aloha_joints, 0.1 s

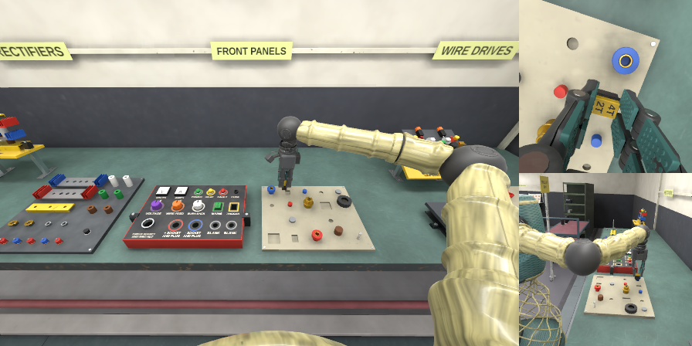R joints 92 52 87 105 -89 -89 -25, 730 -252 895, 1 0 -100, 98 -21 1, 27. Torso joints 570. Base. Head -12 38. Camera 123 -19 1433, 77 -16 -61, -21 -98 0
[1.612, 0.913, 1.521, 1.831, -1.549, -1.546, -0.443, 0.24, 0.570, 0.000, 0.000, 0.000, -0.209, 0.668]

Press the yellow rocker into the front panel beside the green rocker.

[1.621, 0.863, 1.532, 1.862, -1.535, -1.560, -0.363, 0.00, 0.572, 0.000, 0.000, 0.000, -0.208, 0.668]
